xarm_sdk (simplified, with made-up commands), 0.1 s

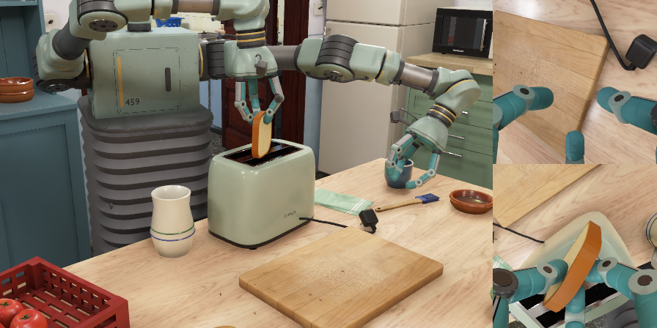R 441 166 304, 8 9 -99, -67 -73 -13, 12, tips 0 -15 146, 12 7 145, -12 7 145. L 521 479 158, 3 -62 -78, -89 34 -31, 43, tips 0 30 147, 26 -15 146, -26 -15 147. Camera 1464 -273 590, -88 35 -33, 37 93 1
right.set_servo_cartesian([440.8, 166.1, 303.7, -172.8, 0.1, -42.3])
right.set_gripper_position(72)
right.move_thumb(0.0, -14.8, 146.0)
right.move_index(11.8, 6.8, 145.2)
right.move_middle(-11.6, 6.8, 145.1)
left.set_servo_cartesian([520.7, 479.2, 158.2, -158.7, -32.7, -122.8])
left.set_gripper_position(259)
left.move_thumb(0.0, 29.9, 146.7)
left.move_index(25.6, -14.6, 146.5)
left.move_middle(-25.6, -14.8, 146.7)

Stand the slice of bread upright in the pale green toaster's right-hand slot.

right.set_servo_cartesian([379.5, 183.9, 298.3, -175.8, 0.6, -53.3])
right.set_gripper_position(65)
right.move_thumb(0.0, -14.9, 145.8)
right.move_index(11.5, 6.4, 144.9)
right.move_middle(-11.3, 6.4, 144.9)
left.set_servo_cartesian([521.0, 479.4, 158.0, -158.7, -32.7, -122.8])
left.set_gripper_position(261)
left.move_thumb(0.0, 29.7, 147.0)
left.move_index(25.9, -14.9, 146.6)
left.move_middle(-25.5, -14.9, 146.6)
